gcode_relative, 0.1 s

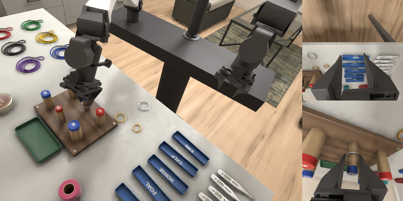R 589 -76 58, 48 6 -88, -14 99 -1, 32. L 318 290 163, 24 -2 -97, 5 100 -1, 48. Camera 853 284 574, -60 -28 -75, -56 81 14

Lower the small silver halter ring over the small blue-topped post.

T1 G91 G1 X-0.6 Y-0.1 Z-9.7 A-0.2 B0.6 C-0.2 S21.6
